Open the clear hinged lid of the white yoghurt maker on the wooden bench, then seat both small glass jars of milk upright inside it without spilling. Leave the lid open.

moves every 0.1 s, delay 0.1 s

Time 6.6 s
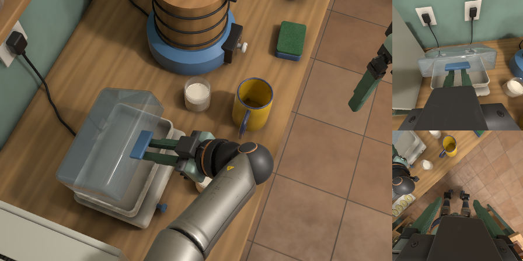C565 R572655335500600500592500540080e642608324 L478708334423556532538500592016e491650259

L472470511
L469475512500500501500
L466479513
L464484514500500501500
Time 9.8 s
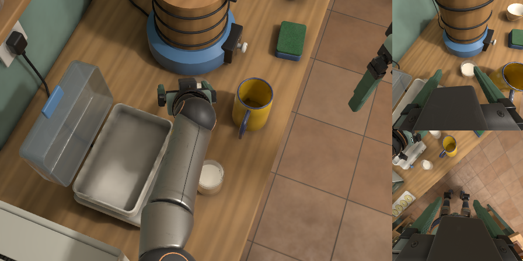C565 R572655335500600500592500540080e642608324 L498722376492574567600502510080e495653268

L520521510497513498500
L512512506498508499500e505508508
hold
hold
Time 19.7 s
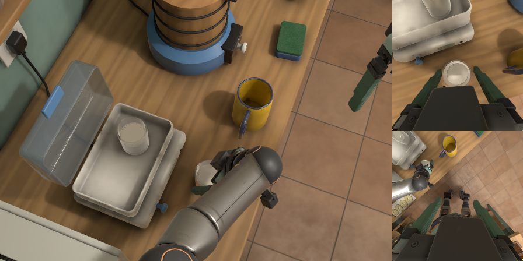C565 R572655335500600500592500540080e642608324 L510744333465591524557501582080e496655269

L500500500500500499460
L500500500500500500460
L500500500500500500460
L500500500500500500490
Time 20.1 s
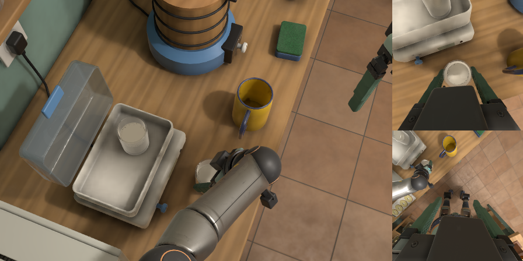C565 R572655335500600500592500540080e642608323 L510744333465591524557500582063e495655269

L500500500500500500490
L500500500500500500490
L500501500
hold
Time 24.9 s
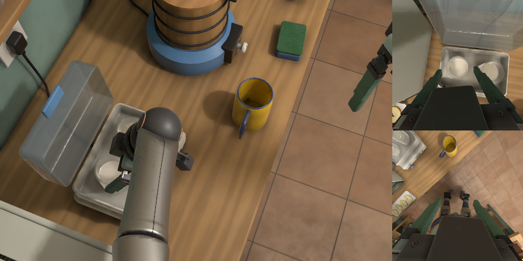C565 R572655335500600500592500540080e642608324 L466719328459591506515501599079e490647256

L538472495e503484497
L537476495e504485499
L529482497
L518489498
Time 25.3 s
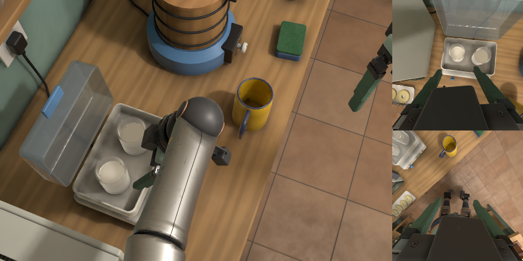C565 R572655335500600500592500540080e642608324 L482706326459591506515500599079e491640254

L509495499
hold
hold
hold
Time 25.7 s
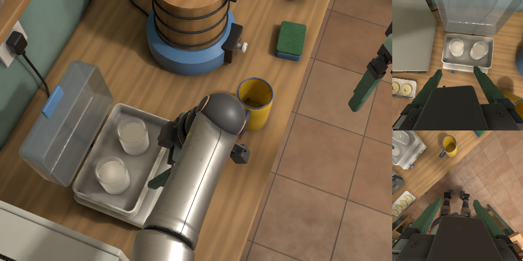C565 R572655335500600500592500540080e642608324 L487703325459591506515501599079e492638255

hold
hold
hold
hold
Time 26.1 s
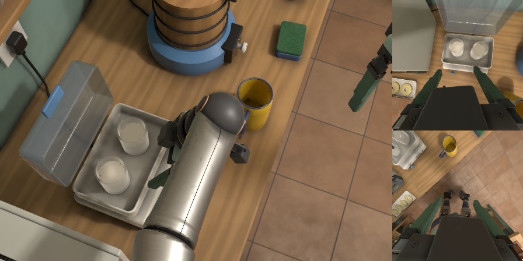C565 R572655335500600500592500540080e642608324 L487703325459591505515501599079e492638255

hold
hold
hold
hold
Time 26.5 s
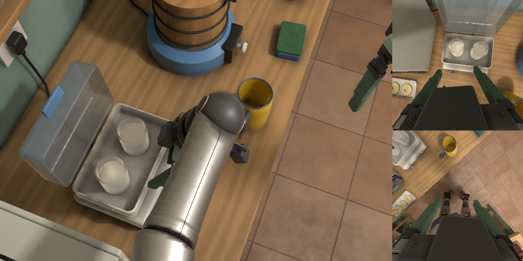C565 R572655335500600500592500540080e642608324 L487703325459591505515501599079e492638255

done
